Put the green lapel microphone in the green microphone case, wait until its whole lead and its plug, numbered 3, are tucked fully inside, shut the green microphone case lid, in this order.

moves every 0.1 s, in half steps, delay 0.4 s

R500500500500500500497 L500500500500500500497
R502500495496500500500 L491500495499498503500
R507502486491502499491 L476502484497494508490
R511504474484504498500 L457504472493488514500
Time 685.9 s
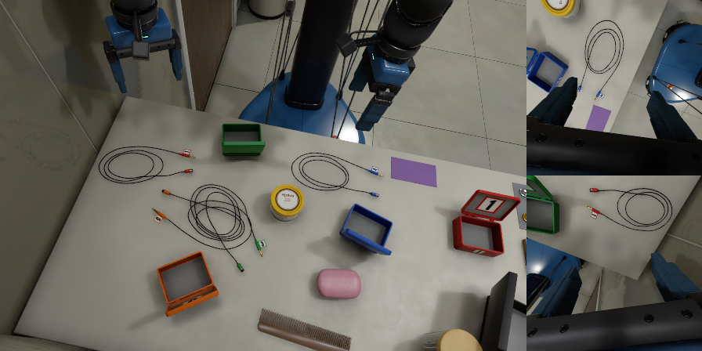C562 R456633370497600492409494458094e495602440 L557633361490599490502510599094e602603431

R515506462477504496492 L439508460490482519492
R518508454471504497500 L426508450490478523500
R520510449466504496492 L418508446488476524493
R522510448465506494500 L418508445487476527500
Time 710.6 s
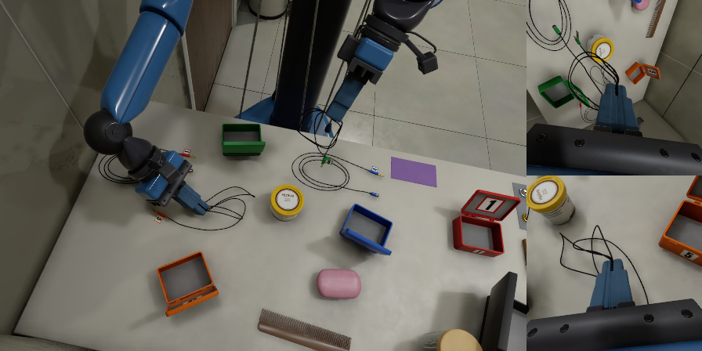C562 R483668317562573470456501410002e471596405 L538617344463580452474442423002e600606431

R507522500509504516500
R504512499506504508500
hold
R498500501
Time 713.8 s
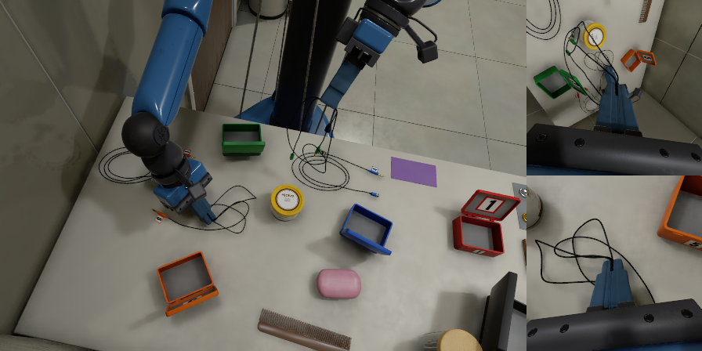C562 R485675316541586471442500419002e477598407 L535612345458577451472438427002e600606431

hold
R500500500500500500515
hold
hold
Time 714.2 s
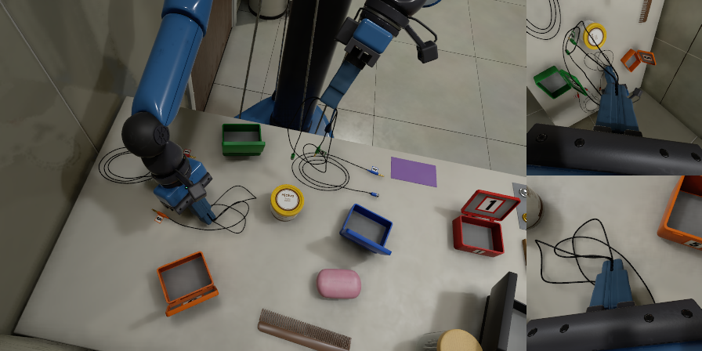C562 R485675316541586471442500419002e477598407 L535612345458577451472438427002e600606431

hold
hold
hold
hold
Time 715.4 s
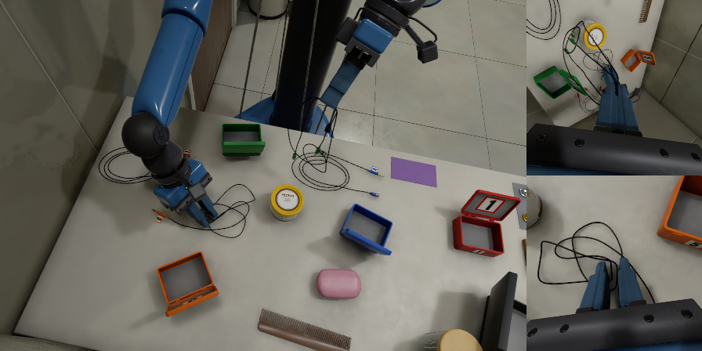C562 R485675316541586471442500419017e477598407 L535612345458577451472438427002e600606431

R495454514495496489500
R503440518490492483500
R509426523485490476500
R512418526483490473500
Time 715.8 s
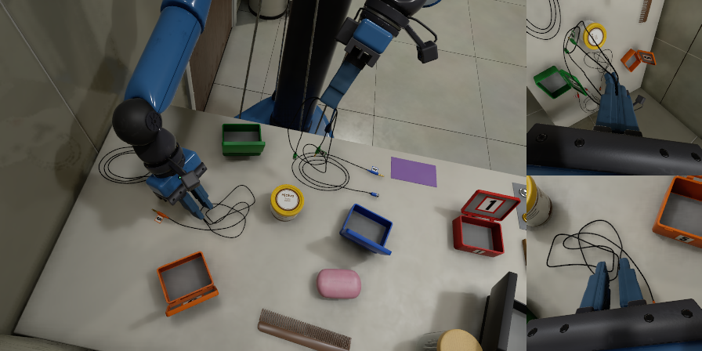C562 R483668318541586471442500418017e477600411 L535612345458577451472438427002e600606431

R514416529484490472509
R518416534484488472500
R520416537486486473519
R521420539488488474500
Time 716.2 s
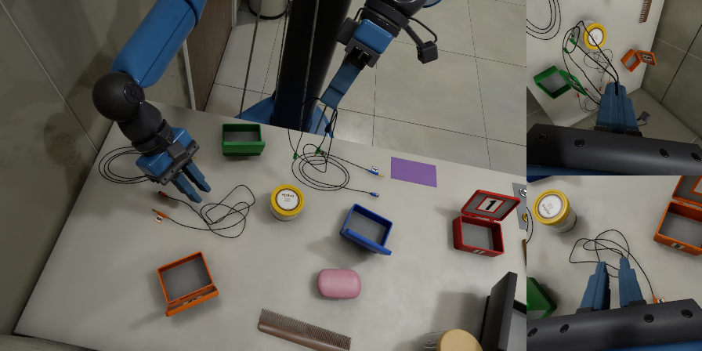C562 R483655322553578466446500416017e476603418 L535612345458577451472438427002e600606431

R521426536488488474523
R518442531490490480500
R514460522495494486500
R507480510497496492500
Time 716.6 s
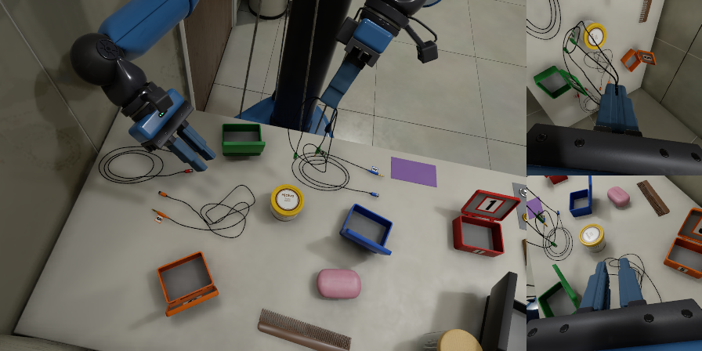C562 R486636330570562463454500411017e476605425 L535612345458577451472438427002e600606431

hold
R500498500
hold
hold
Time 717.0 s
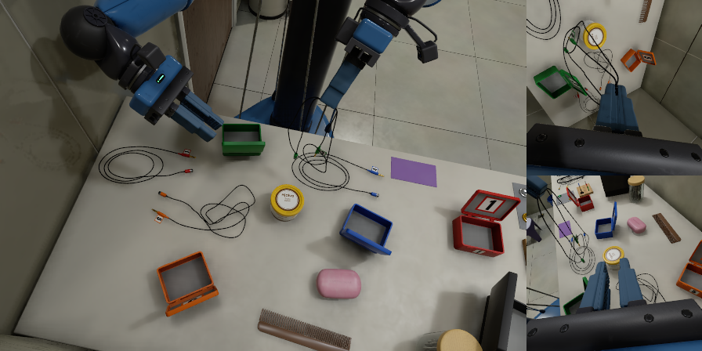C562 R490623336580548464459500409023e477606429 L535612345458577451472438427002e600606431

hold
hold
hold
hold
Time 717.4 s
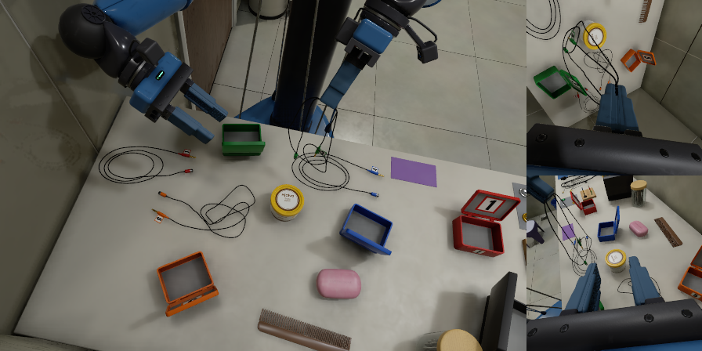C562 R490622337581547465460499408040e477606429 L535612345458577451472438427002e600606431

hold
hold
hold
hold
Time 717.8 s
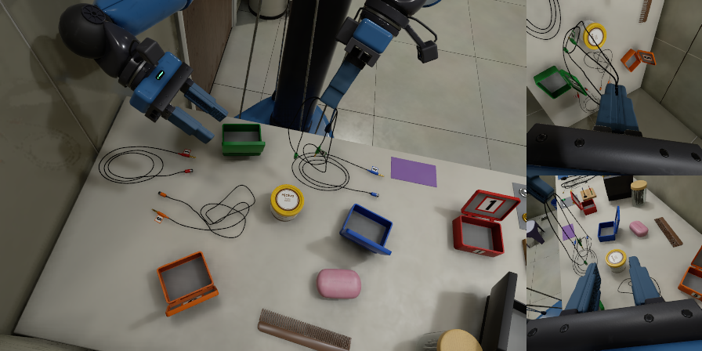C562 R490622337581547465460499408040e477606429 L535612345458577451472438427002e600606431

hold
hold
hold
hold
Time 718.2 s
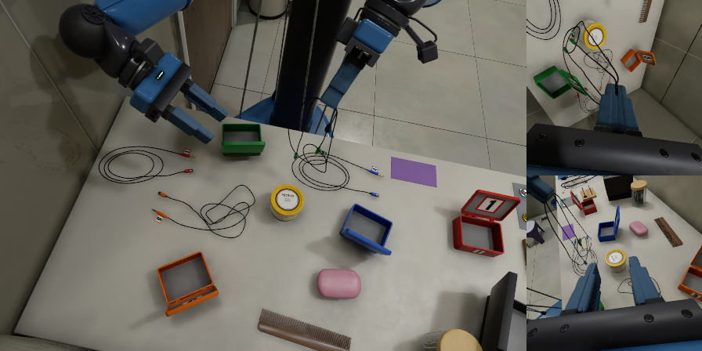C562 R490622337581547465460499408040e477606429 L535612345458577451472438427002e600606431

hold
hold
hold
hold
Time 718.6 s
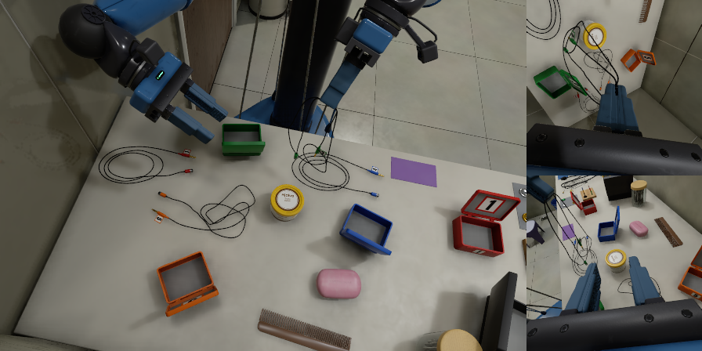C562 R490622337581547465460499408040e477606429 L535612345458577451472438427002e600606431

hold
hold
hold
hold
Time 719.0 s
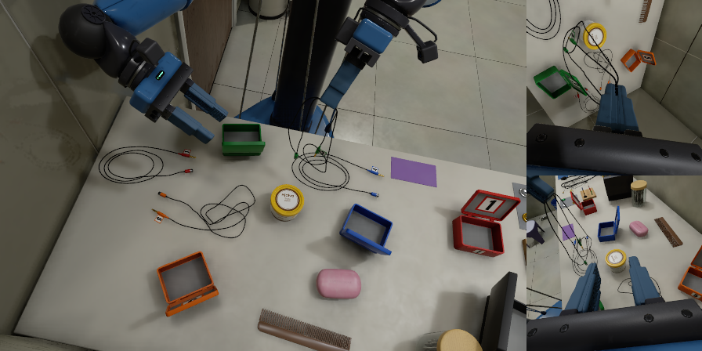C562 R490622337581547465460499408040e477606429 L535612345458577451472438427002e600606431

hold
hold
hold
hold
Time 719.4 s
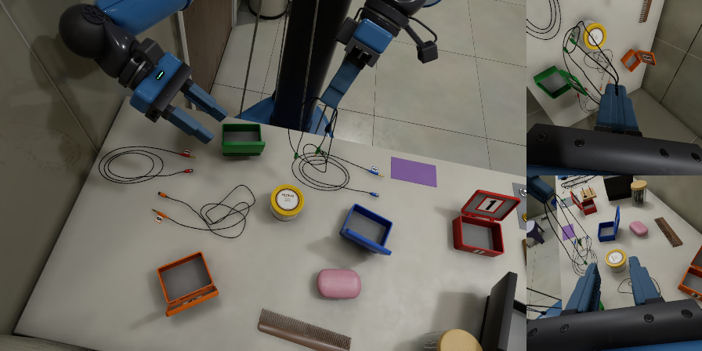C562 R490622337581547465460499408040e477606429 L535612345458577451472438427002e600606431

hold
hold
hold
R497502502501506502500 L494500509503500498500
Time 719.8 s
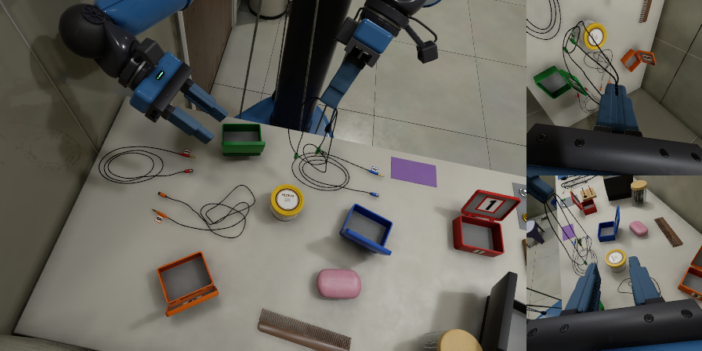C562 R490622337581547465460499408040e477606429 L535612345458577451472438427002e600606431

R494504505504512505500 L488502521509500496500
R489506508503516508500 L482506530514500495500
R484508512504522512500 L477508536515500494500
R479510513505528514500 L471508541518500494500
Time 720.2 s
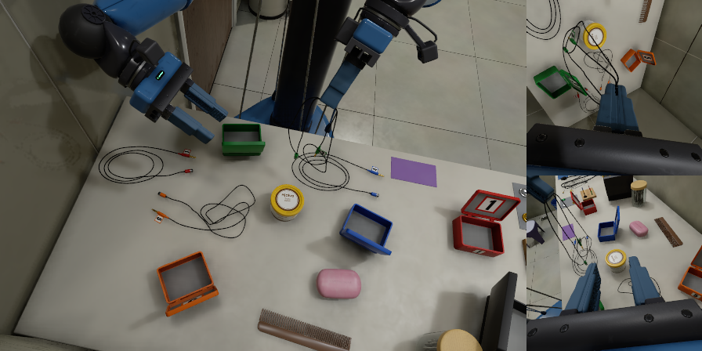C562 R490622337581547465460499408040e477606429 L535612345458577451472438427002e600606431

R478510514505530514500 L466508545522500494500
R479512515506530515500 L463508541521502492500
R479512515508530514500 L461506535518502494500
R478510514505530514500 L457504526513500498500
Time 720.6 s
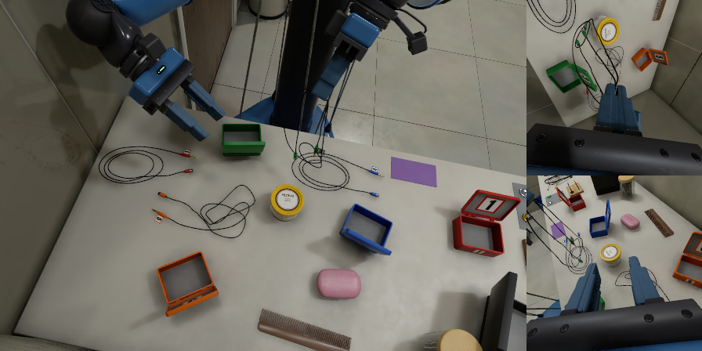C562 R488624338573553456449499414040e479607435 L532614351462582458470446422002e600607426

R478510514506528515500 L455502520509500499500
R479512515506528515500 L455500516507502500500
R477514519505530514495 L454500511506502501500
R469524535505530514500 L453500510506500501500
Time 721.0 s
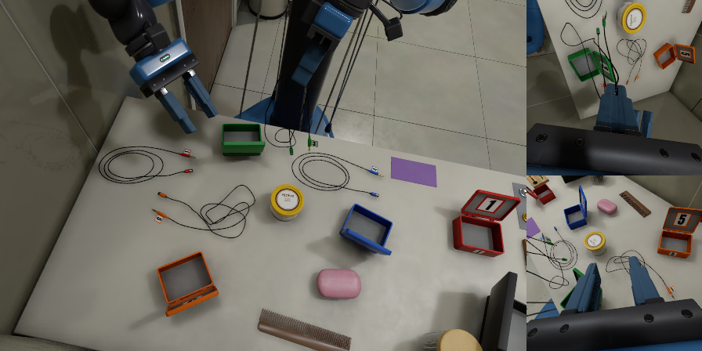C562 R483626342555562444431497428040e484609445 L524615360466589471467460415002e595608418

R458536551507530512500 L453498510
R456540555507530512500 L454498509504502502500
R460536551505526511495 L459500508506502501500
R471530541506520508500 L466500508
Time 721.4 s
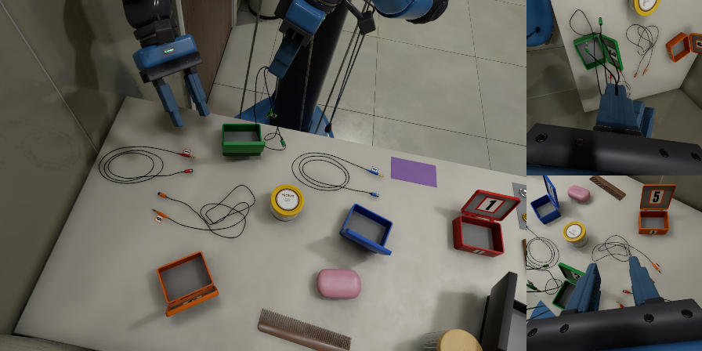C562 R478629345534570437417491445040e488609453 L513616364467591476466465413002e588609413

R480520527505514506495 L474498504503500500505
R491510511
R498504504501502502495 L497500500
hold
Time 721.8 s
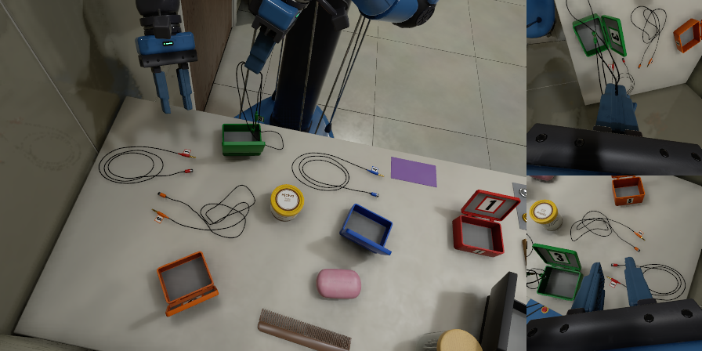C562 R468638358512575435408485465030e495606468 L502616366466592480466468412002e579608408

R500498500500500500495
R500498500
hold
hold
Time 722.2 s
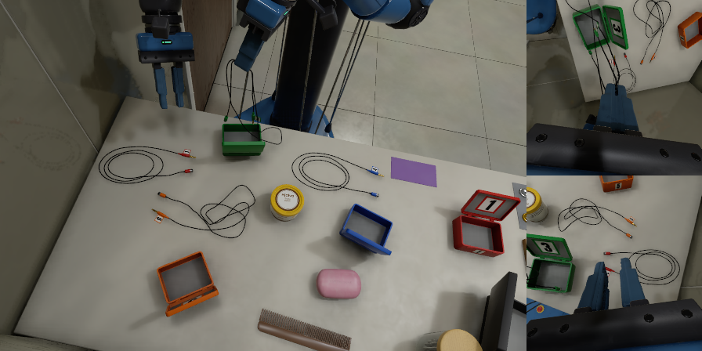C562 R466640360507577436406483469020e496606469 L500616366466592481466469411002e578608408

hold
hold
hold
hold
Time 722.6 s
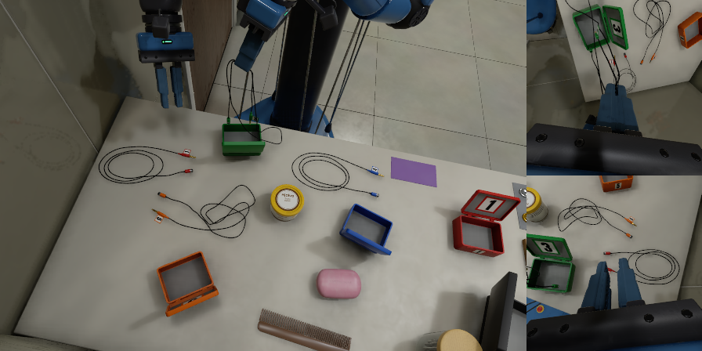C562 R466640360507577436406483469015e496606469 L500616366466592481466469411002e578608408

hold
hold
hold
hold
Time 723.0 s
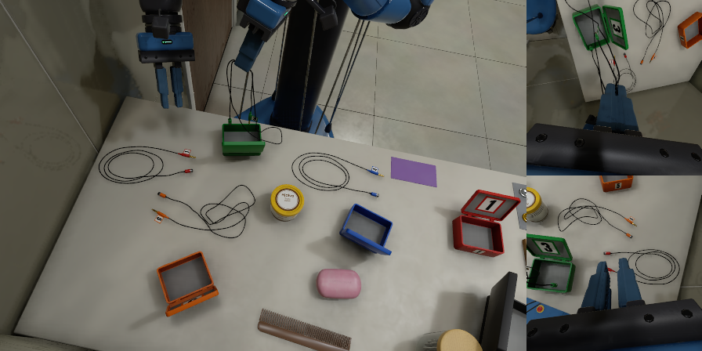C562 R466640360507577436406483469015e496606469 L500616366466592481466469411002e578608408

hold
hold
R500500500500500500497 L500496500501498502500
R500502503501502494500 L496484498505482506500
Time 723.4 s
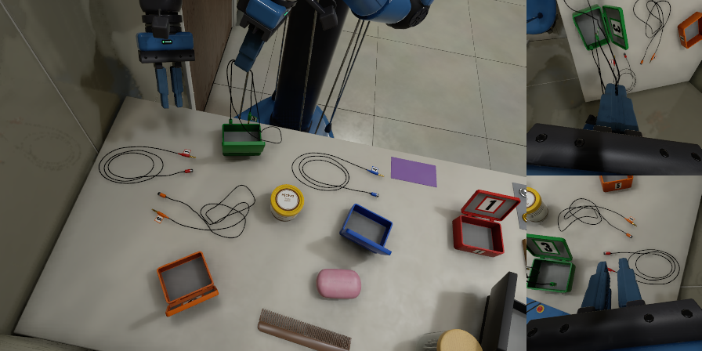C562 R466640360507577436406483469015e496606469 L500616366466592481466469411002e578608408

R499504506503504490500 L493474498509464513500
R496506508505508484497 L492468499514454519500
R495506511508510477500 L490466497518450521500
R497506512510510476500 L490466497521446522500
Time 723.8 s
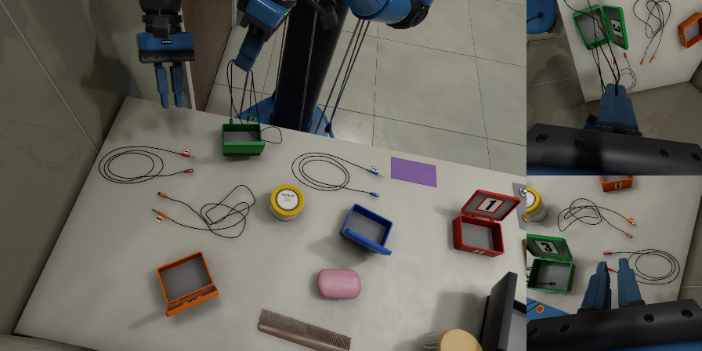C562 R466640360508577436406484469014e496606469 L500615366465592481469469410002e577608407

R495506511508510477497 L490466497522440524500
R494506509506508481500 L489466498526434526500
R498504507505506486500 L488466501531430529500
L493470500534428530500
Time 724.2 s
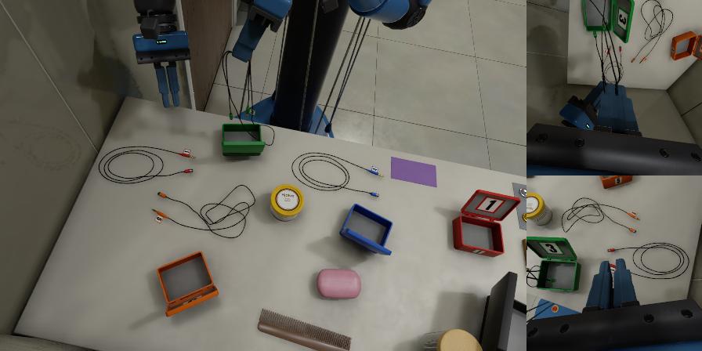C562 R466641362514578439404496474008e496606467 L498609366461589478501477403002e576608407

L497476500536428529500
L500480500536428529500
L500484500537428527500
L501488502540430528500
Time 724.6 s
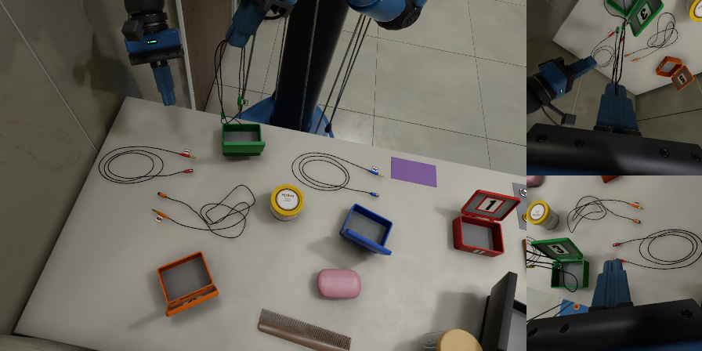C562 R465642364521578441403512480000e497607464 L496602365455586475551501414002e573607405

R498500501 L503492500540430528500
L504494499540430525500
L506496501540430525500
L508498501540432525500
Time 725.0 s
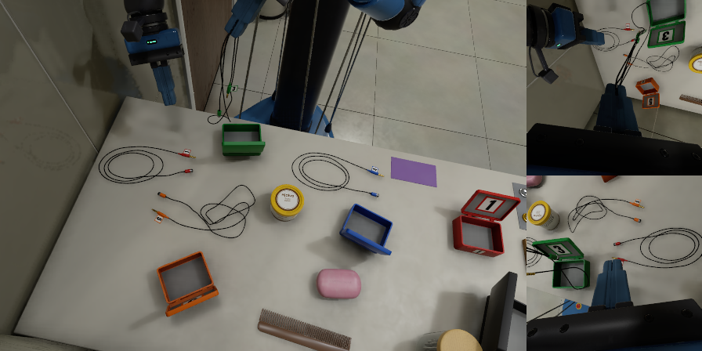C562 R465642364521578441403512481000e496607464 L495597365452583472584535458001e572607405

L510498500539434523500
L508498501539436523505
L506500501538438522500
L506500501537438520500
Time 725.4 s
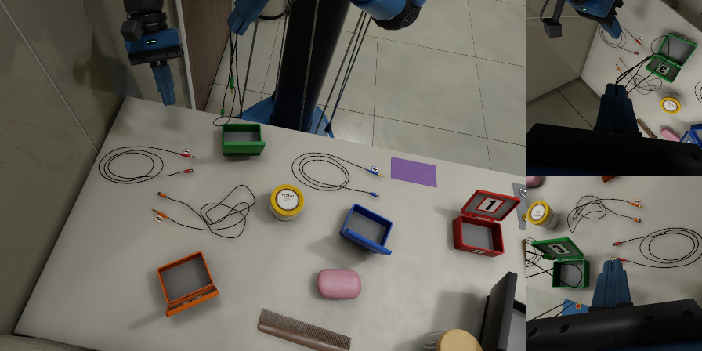C562 R465642364521578441403512481000e497607464 L496596366450582472578557526001e573607406

L506500501534442520500
L506500501529452516500
L504498499522464514500
L503498500517472510500
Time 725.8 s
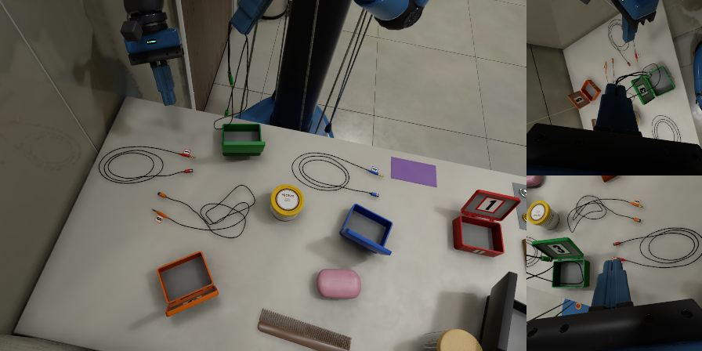C562 R465642364521578441403512481000e497607464 L498595366450582472548554569001e574608406

L503500500513478508500
L501500502509484506500
L501500502505490504500
L500500500504496502500
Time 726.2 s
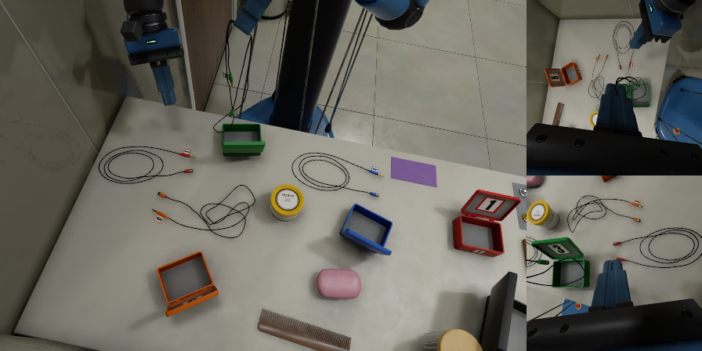C562 R465642364521578441403512481000e497607464 L499595366450582472512539591001e575608406

hold
L500498500500500500500
hold
hold
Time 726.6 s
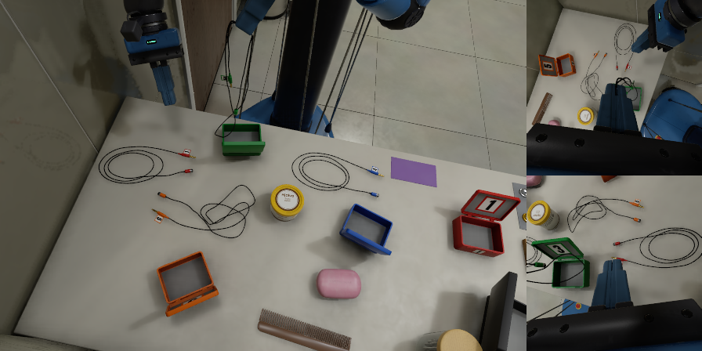C562 R465642364521578441403512481000e497607464 L499595366450582471498532595001e575608406

hold
hold
hold
hold
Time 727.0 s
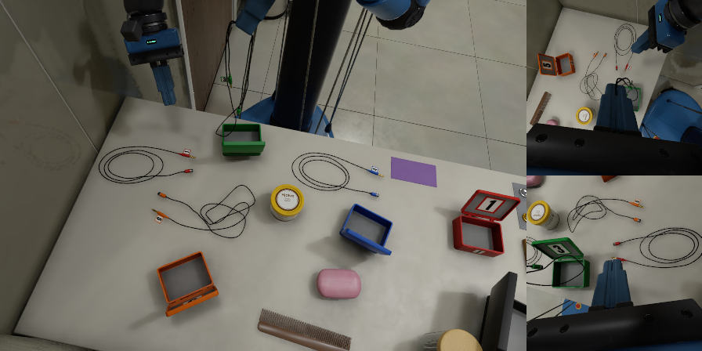C562 R465642364521578441403512481000e497607464 L499595366450582472497531595001e575608406

hold
hold
hold
hold
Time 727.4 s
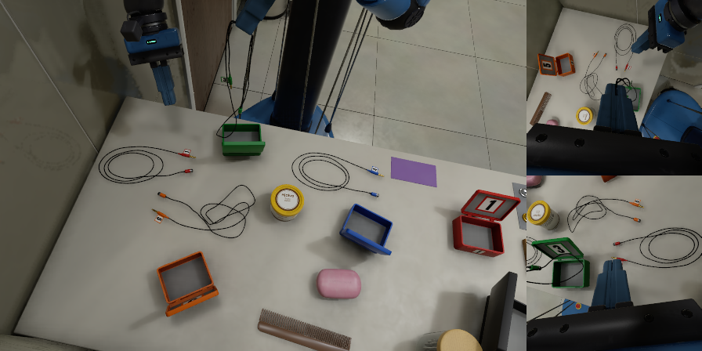C562 R465642364521578441403512481000e497607464 L499595366450582472498531595001e575608406

hold
hold
hold
hold
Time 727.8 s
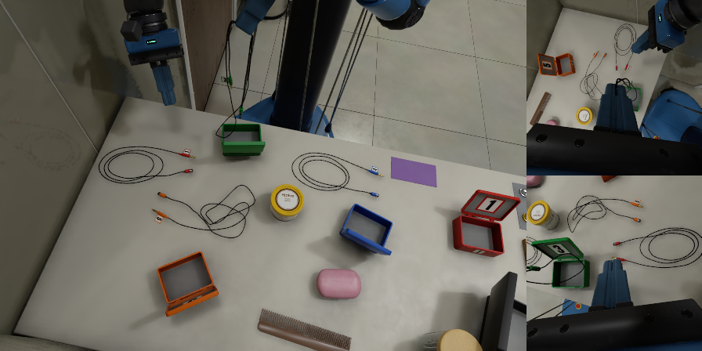C562 R465642364521578441403512481000e497607464 L499595366450582472498531595001e575608406

hold
L516506501502498499500
L530514503503498498500
L531518505505498496500
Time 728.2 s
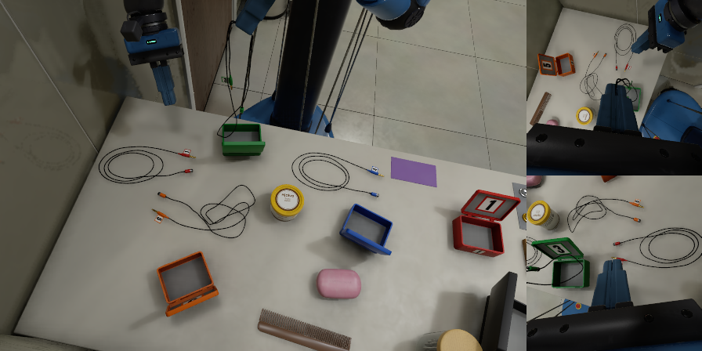C562 R465642364521578441403512481000e497607464 L499595366450582472498531595001e575608406

L525518504505496494500
L514520502505494494500
L503524500506494495500
L498528501508494494500
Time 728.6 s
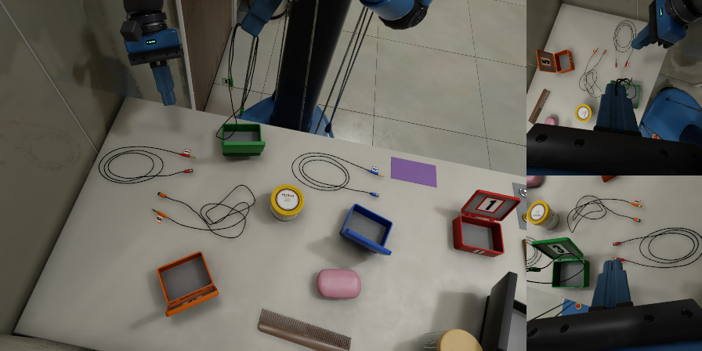C562 R465642364521578441403512481000e497607464 L502597366451583472497530595001e578608407

L498530501508492494500
L498530501508492494500
L498530501508494494500
L500530503506494495500
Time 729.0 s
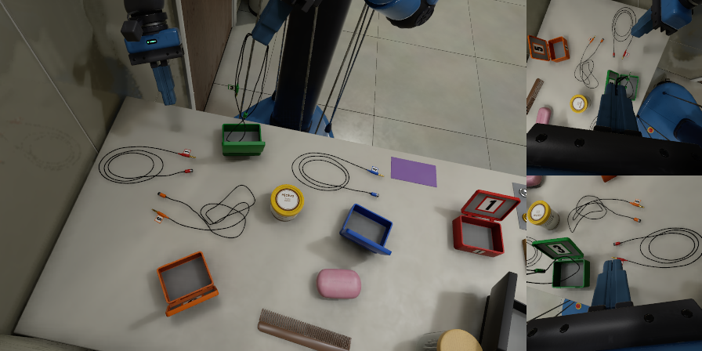C562 R465642364521578441403512481000e497607464 L506602367455586474495526596001e581608409

L498530504506494495500
L497530502505496494500
L497528502505496494500
L497526502505496494500
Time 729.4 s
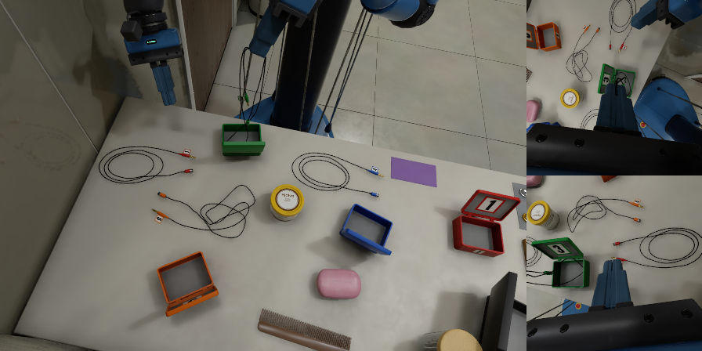C562 R465642364521578441403512481000e497607464 L505609367461589478490520597001e581609409

L498526501505498494500
L498526501504498495500
L498524501504498495500
L500514500
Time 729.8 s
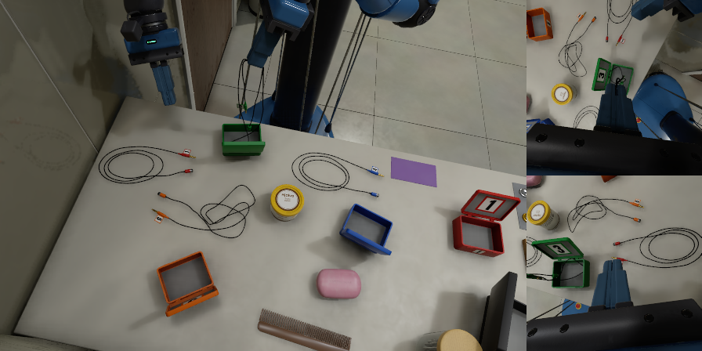C562 R465642364521578441403512481000e497607464 L505615367466592480487516598001e582609410

hold
hold
hold
hold
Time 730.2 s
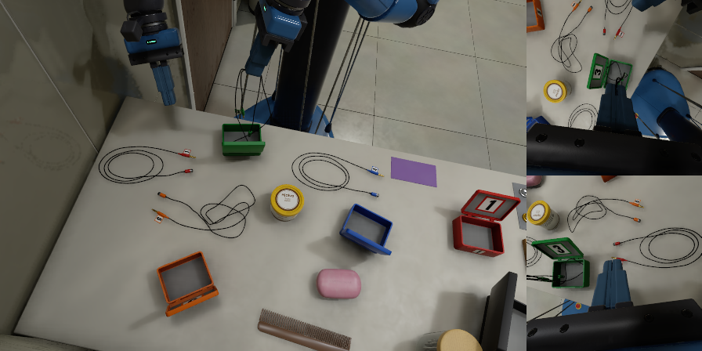C562 R465642364521578441403512481000e497607464 L504621368470594483486514598001e582609409

hold
hold
hold
hold
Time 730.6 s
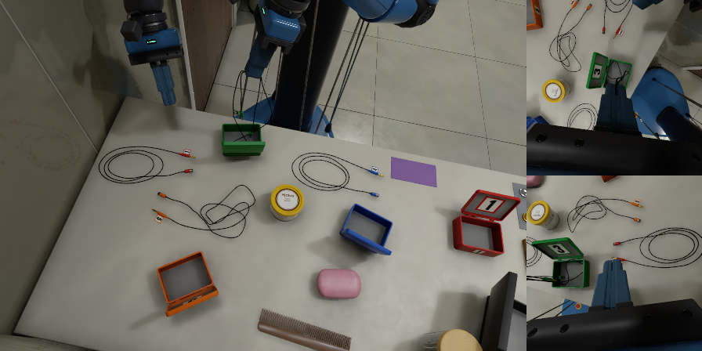C562 R465642364521578441403512481000e497607464 L504622368470594483486513598001e582609410

hold
hold
hold
hold
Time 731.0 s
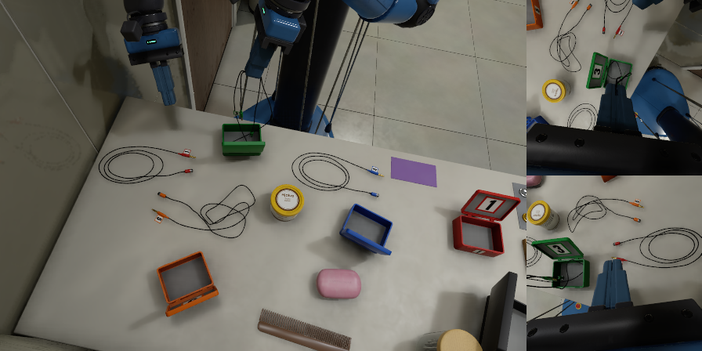C562 R465642364521578441403512481000e497607464 L504622368470594483486513598001e582609410

hold
hold
hold
hold
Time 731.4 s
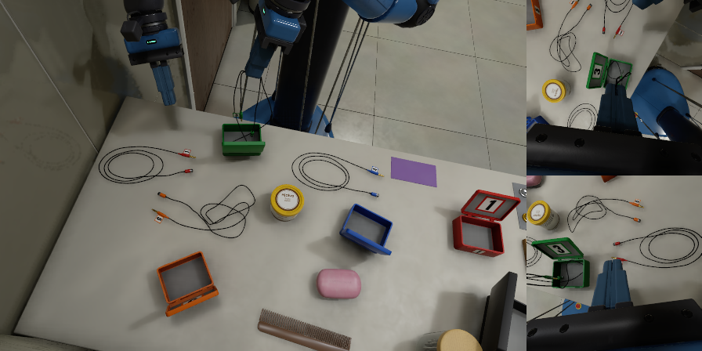C562 R465642364521578441403512481000e497607464 L504622368470594483486513598001e582609410

hold
L500502500
L498510494502500499500
L496518488502498496500
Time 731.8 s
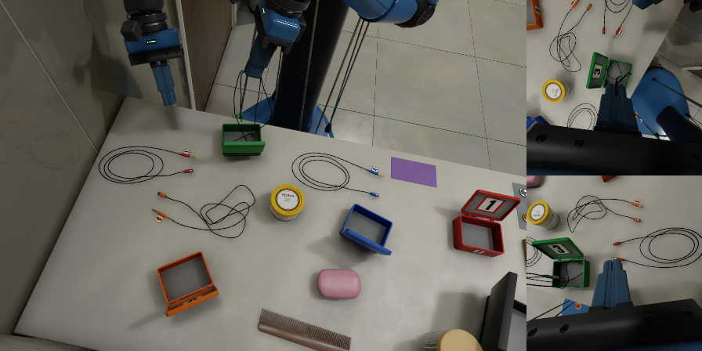C562 R465642364521578441403512481000e497607464 L504622368470594483486513598001e582609410

L497522485504498495500
L499522486504500495500
L502522489502504496500
L506522491501506494500
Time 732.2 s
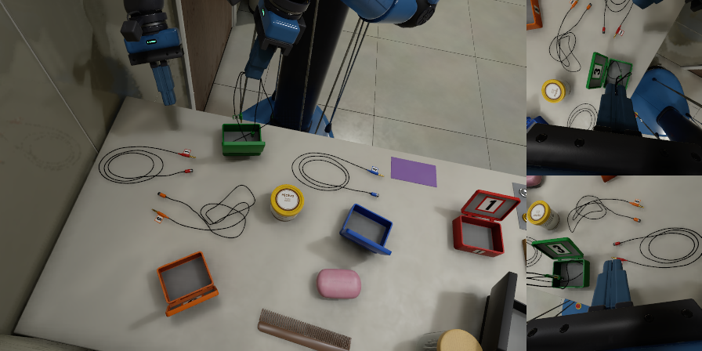C562 R465642364521578441403512481000e497607464 L504623367471594484487513598001e582609409

L510524493500514493500
L512524493499522491500
L516520495496528491500
L520518497493534490500
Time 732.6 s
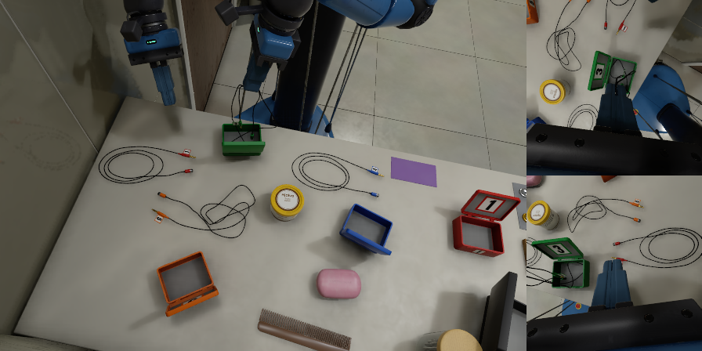C562 R465642364521578441403512481000e497607464 L504628364474596486488511599001e580608408

L529516499491546491500
L536514501490558490500
L532512504489564488500
L524512502489568488500
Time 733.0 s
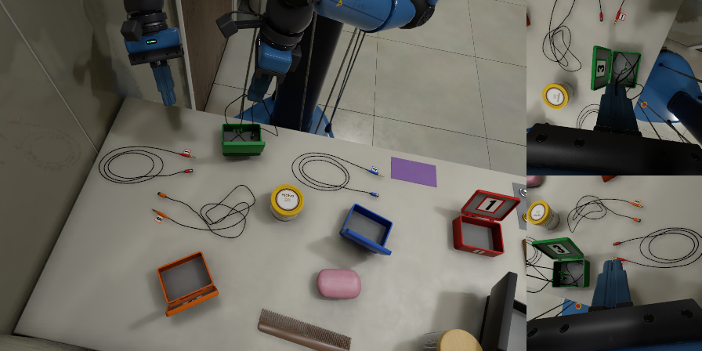C562 R465642364521578441403512481000e497607464 L507633363478597488504513599001e581608408

L509512506490568490500
L494514512489568491500
L481514519489568491500
L473514524490568490500
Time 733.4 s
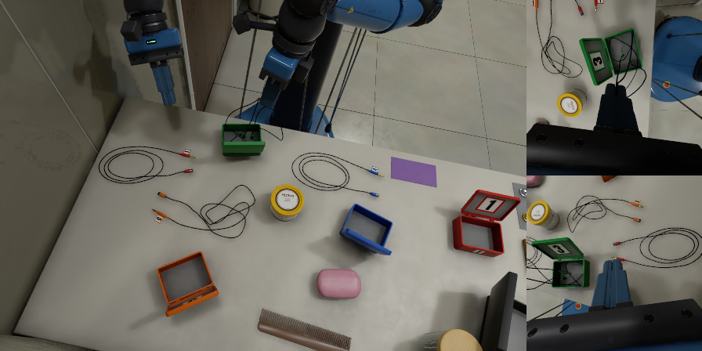C562 R465642364521578441403512481000e497607464 L514637363482598489551519584001e586609412

L464514529490570490500
L455514530491574491500
L441516531491576491500
L431518531490578490500
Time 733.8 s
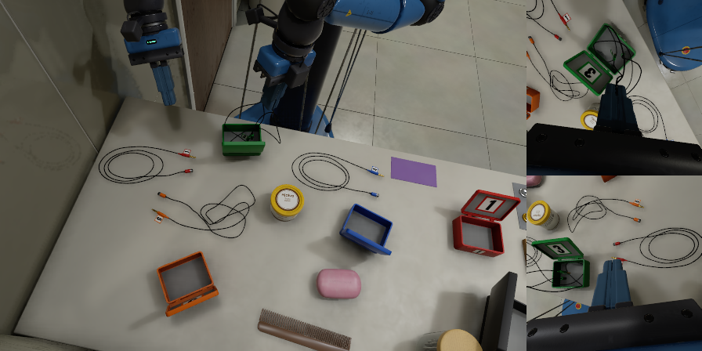C562 R465642364521578441403512481000e497607464 L513639365483598490584520551001e586609412

L448520523491578491500
L473518514491578491500
L504518509491578491500
L529518506494578492500
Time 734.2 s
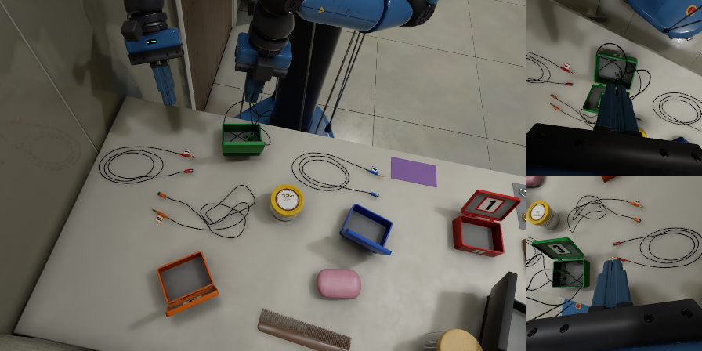C562 R465642364521578441403512481000e497607464 L503643372485599492599514496001e580608409

L542518504494576492500
L548518502494574492500
L556520492494570492500
L559520479495566494500
